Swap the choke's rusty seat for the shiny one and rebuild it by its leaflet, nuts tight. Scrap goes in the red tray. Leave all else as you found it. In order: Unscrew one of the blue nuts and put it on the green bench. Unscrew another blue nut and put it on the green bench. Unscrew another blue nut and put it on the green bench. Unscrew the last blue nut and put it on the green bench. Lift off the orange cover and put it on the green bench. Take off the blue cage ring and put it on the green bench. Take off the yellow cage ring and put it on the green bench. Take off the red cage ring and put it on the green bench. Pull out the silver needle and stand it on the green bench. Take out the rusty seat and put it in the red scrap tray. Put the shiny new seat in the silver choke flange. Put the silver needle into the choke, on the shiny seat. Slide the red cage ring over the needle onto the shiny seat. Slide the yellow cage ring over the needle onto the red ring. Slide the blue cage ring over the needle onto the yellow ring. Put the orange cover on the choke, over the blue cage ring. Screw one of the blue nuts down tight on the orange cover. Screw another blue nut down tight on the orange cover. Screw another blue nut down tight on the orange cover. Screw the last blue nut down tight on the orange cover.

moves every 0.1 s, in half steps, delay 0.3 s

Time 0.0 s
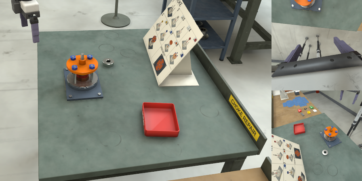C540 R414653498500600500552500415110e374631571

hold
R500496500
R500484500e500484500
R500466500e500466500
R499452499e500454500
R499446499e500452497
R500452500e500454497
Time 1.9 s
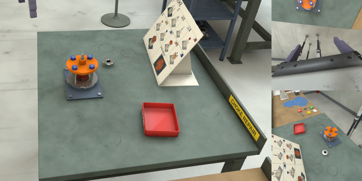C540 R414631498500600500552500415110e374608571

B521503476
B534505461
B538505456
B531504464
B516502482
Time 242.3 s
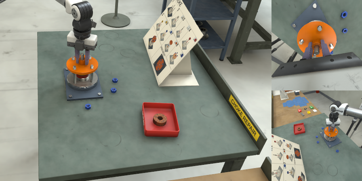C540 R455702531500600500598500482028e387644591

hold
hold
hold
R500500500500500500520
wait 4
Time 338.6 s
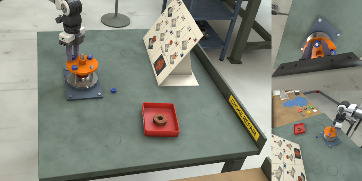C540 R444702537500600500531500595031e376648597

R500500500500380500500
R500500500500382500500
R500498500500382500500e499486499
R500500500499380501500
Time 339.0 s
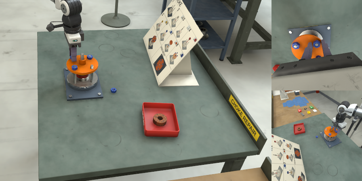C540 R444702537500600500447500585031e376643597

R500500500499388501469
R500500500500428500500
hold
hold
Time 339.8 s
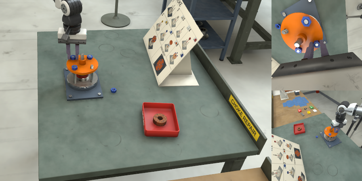C540 R444702537500600500400500493021e375639596

R500500500500548500500
R500500500500598500500
R500500500500618500500
R500500500500618500500
R500500500500620500500
R500500500500620500500e501526504
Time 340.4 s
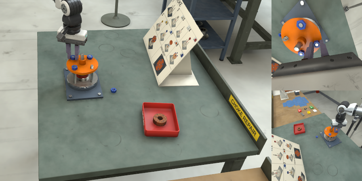C540 R444702537500600500407500537021e376641596

R500500500500620500500
R500500500499620499500
R500500500499620499500
R500500500500620500500
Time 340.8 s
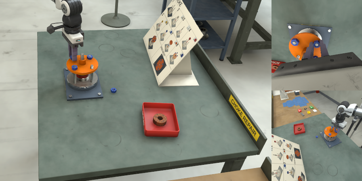C540 R444702537499600500469500595021e376646597

R500500500499618499500
R501500499499618499500e501524501
R501500499500620500500
R500500500500620500500
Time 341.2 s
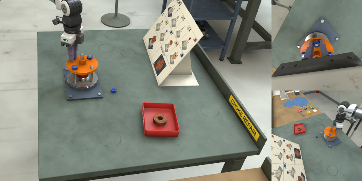C540 R444702537500600500553500585021e376649597

R500500500499620499500
R499500499499620499500
R499500499499620499500
R499500499501620499500
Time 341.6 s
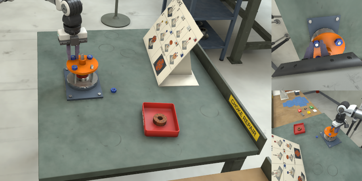C540 R444702537500600500597500525021e377652597

R499500499501620499500
R499500499500620500500e503520500
R499500499500620500500
R499500499500620500500
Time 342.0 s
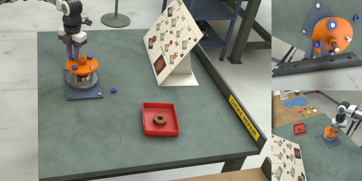C540 R444702537500600500581500442021e377654597

R499500499500620500500
R499500499500612500510
R499500499500570500500
R499500499500526500500
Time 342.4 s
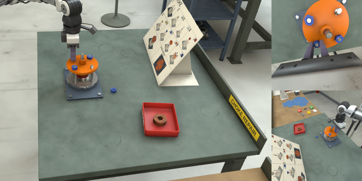C540 R444702537500600500507500400021e377657597

hold
R500500500500500500500
hold
R500500500500492500500
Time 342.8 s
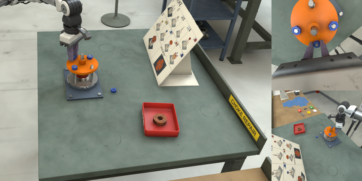C540 R444702537500600500456500410030e378657597

R500500500500452500500
R500500500500408500500
R500500500500384500500e499498501
R500500500500380500500
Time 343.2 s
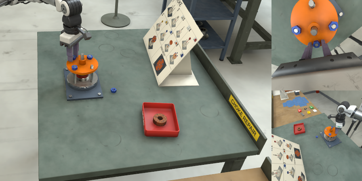C540 R444702537500600500461500408031e378657597

R500500500499380501500
R500500500499380501500
R499500501500382500500
R499500501500382500500
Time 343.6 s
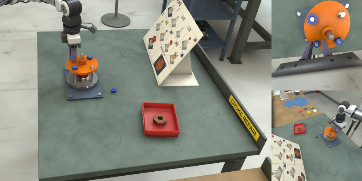C540 R444702537500600500551500414031e377656597

R500500500500380500500e500496500
R500500500500380500500
R501500499500380500500
R500500500500380500500
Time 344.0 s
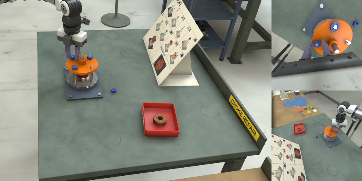C540 R444702537500600500599500483031e377653597

R500500500500380500500
R500500500500382500500
R500500500499382499500
R500500500499380499500
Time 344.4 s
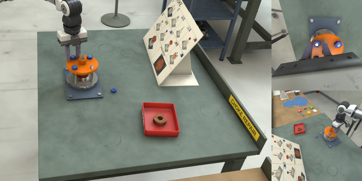C540 R444702537500600500576500565031e377651597

R500500500500380500500
R500500500499380501500
R500500500499380501500
R500500500500380500500
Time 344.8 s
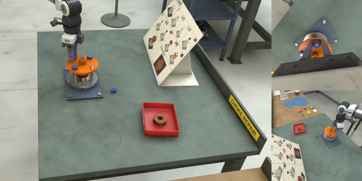C540 R444702537500600500510500599031e376648597

R500500500500382500500
R500500500500382500500e497484497
R500500500500380500500
R500500500500388500469
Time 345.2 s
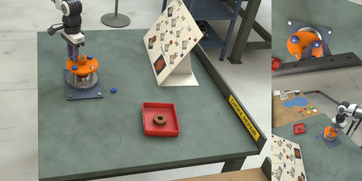C540 R444702537500600500423500564031e376643597

R500498500499430501500
R500500500499474501500
hold
hold
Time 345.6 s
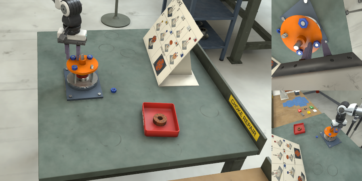C540 R444702537500600500400500499031e375640596

hold
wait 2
R500500500501544499500
R500500500501588499500e503522503
R500500500500608500500
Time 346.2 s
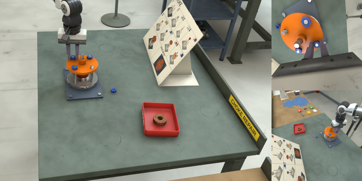C540 R444702537500600500400500494021e375639596

R500500500500610500500
R500500500501610499500
R500500500501610499500
R500500500500610500500
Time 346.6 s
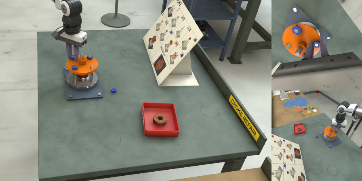C540 R444702537500600500415500552021e376643596

R500500500500610500500
R500500500500610500500e500520503
R500500500500610500500
R501500499500608500500
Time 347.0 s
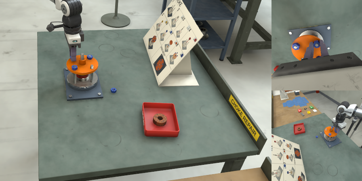C540 R444702537500600500488500599021e376646597

R501500499499608499500
R501500499499610499500
R501500499500610500500
R501500499500610500500
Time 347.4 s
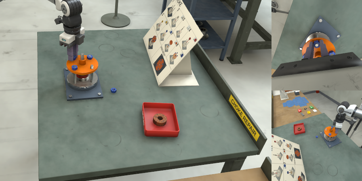C540 R444702537500600500555500584021e376649597

R500500497499610499500
R500500497499610499500
R499500499499608499500e499518501
R499500499499602499500
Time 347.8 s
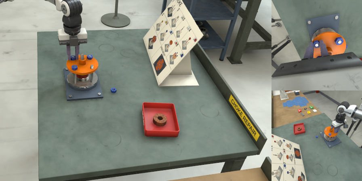C540 R444702537500600500598500519021e377652597

R499500499500594500500
R499500499500580500500
R499500499500564500500
R499500499500550500500
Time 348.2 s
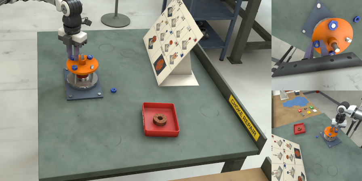C540 R444702537500600500584500446021e377654597

R499500499500540500500
R499500499500530500500
R499500499500522500500
R499500499500514500500
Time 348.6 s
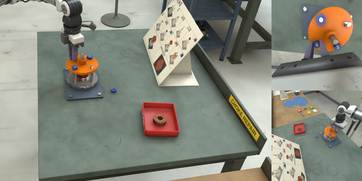C540 R444702537500600500553500415021e377655597

hold
hold
R499500499500500500512
hold
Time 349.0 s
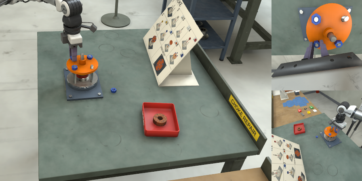C540 R444702537500600500541500409021e377656597

hold
hold
hold
hold
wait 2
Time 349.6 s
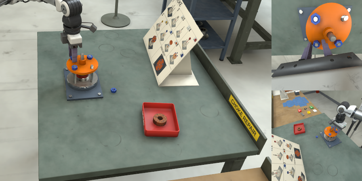C540 R444702537500600500541500409033e377656597

R500478500
R500452500500496500503
R509422498500474500500e502424493
R521408494500450500500e509402483
R550424481500426500500
R578456469499408501500
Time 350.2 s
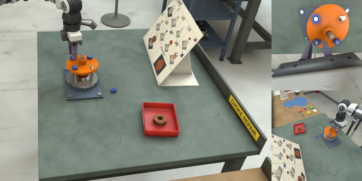C540 R444698537500600500542500409033e377653597

R598484464499400501500
R602502463500398500500
R599520463501398499500
R595538467501398499500
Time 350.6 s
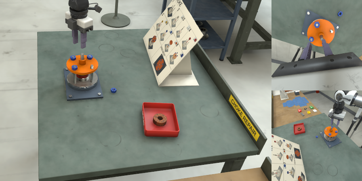C540 R457682532499600500586500448036e389635588

R586558470501398499500
R576576473500400497500
R557592480500412497500
R540600488500426500500
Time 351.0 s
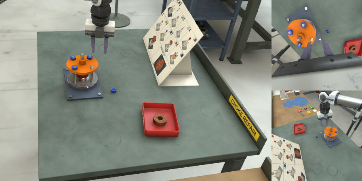C540 R475686525499600500599501511036e401633578

R523592492500444500500
R512580495500458497500
R506558497500474497500
R501540499500484500500
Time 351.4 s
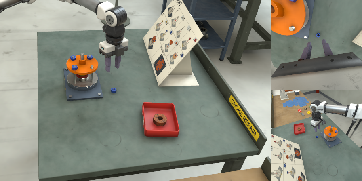C540 R488706521499600500569501573036e412642569

R500520500
hold
hold
hold
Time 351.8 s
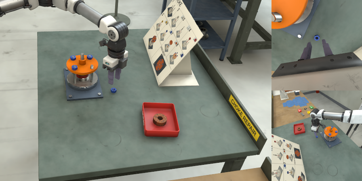C540 R489717520499600500554500584036e414646569

hold
R500518500
R501536499
R501546499500502500500
R500544500
